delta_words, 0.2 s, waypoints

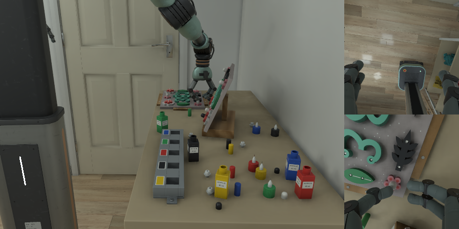R 131 379 1291, 0 100 0, 95 0 31, 22, tips 0 -22 135, 12 16 130, -12 16 130. L -648 133 1467, 0 100 0, 100 0 6, 126, tips 0 75 145, 12 -74 147, -12 -74 147. Base. Camera 420, 0 33 94, 100 0 0

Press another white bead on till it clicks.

R left 1 tipaway 0 open 1t500500499i500500500m500500500 L left 1 tipaway 0 B500500500
